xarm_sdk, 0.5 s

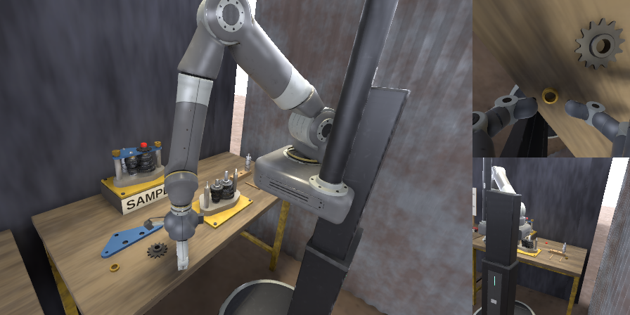R 264 345 30, 0 -1 -100, 82 -57 0, 34, tips 0 -30 158, 30 121 160, 0 28 160, -30 125 157. Base. Camera -159 665 589, 56 -74 -37, -77 -63 9
arm.set_servo_cartesian([263.6, 344.9, 30.1, 179.8, 0.2, 55.4])
arm.set_gripper_position(190)
arm.move_thumb(0.0, -29.5, 158.1)
arm.move_index(30.3, 121.1, 160.2)
arm.move_middle(0.0, 27.8, 160.3)
arm.move_ring(-30.3, 124.7, 157.0)
base.move(0.0, 0.0, 0.0)

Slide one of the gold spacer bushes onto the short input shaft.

arm.set_servo_cartesian([263.6, 344.2, 23.7, 179.9, -0.2, 55.7])
arm.move_thumb(0.0, -29.4, 158.2)
arm.move_index(30.3, 124.5, 156.9)
arm.move_middle(0.0, 28.2, 160.2)
arm.move_ring(-30.3, 125.0, 157.2)
